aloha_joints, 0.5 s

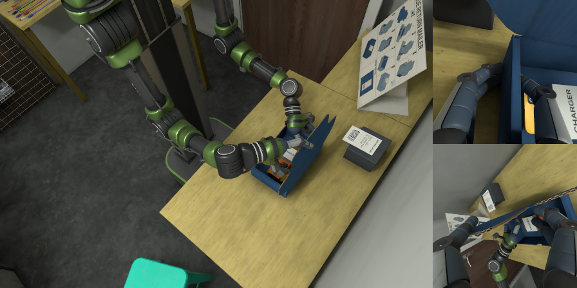R joints 6 10 107 73 -70 114, 618 -93 1060, 43 55 -71, -29 -66 -69, 90, tips 0 -54 145, 12 54 146, -12 53 147. L joints -7 -5 92 57 -49 56, 591 92 844, 75 -8 -66, -1 -99 10, 8, tips 0 15 146, 12 -10 147, -12 -12 147. Torso joints 669. Base. Camera 798 -505 1913, -42 30 -86, 75 64 -14
[-0.118, -0.082, 1.614, 0.991, -0.847, 0.972, 0.07, 0.000, 0.015, 0.146, 0.012, -0.010, 0.147, -0.012, -0.012, 0.147, 0.102, 0.172, 1.870, 1.266, -1.229, 1.989, 0.71, 0.000, -0.054, 0.145, 0.012, 0.054, 0.146, -0.012, 0.053, 0.147, 0.669, 0.000, 0.000, 0.000]

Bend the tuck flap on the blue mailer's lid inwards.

[-0.131, -0.094, 1.575, 1.051, -0.780, 0.872, 0.00, 0.000, -0.017, 0.127, 0.012, 0.015, 0.133, -0.012, 0.012, 0.134, 0.129, 0.318, 1.701, 1.406, -1.594, 1.836, 0.71, 0.000, -0.054, 0.145, 0.012, 0.053, 0.147, -0.012, 0.053, 0.147, 0.668, 0.000, 0.000, 0.000]
